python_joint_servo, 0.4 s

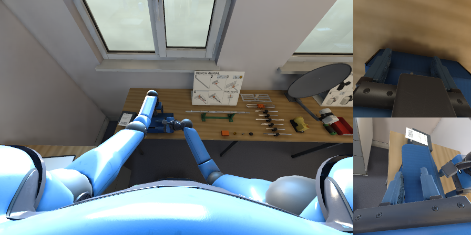R joints -26 6 93 48 -58 87, 499 142 176, 28 84 -47, 85 1 52, 34. L joints -4 41 41 -1 -75 5, 679 181 72, 11 0 -99, 2 -100 0, 80. Torso joints 660. Base. Camera 99 2 874, 55 2 -83, 3 -100 0
right.servo_j([-0.446, 0.111, 1.617, 0.845, -1.012, 1.515])
right.gripper.move(0.034)
left.servo_j([-0.062, 0.716, 0.714, -0.011, -1.317, 0.079])
left.gripper.move(0.080)
torso.move(0.660)
base.move(0.000, 0.000, 0.000)

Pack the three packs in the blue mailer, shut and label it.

right.servo_j([-0.473, 0.052, 1.553, 0.964, -0.748, 1.124])
right.gripper.move(0.032)
left.servo_j([-0.063, 0.714, 0.712, -0.009, -1.321, 0.076])
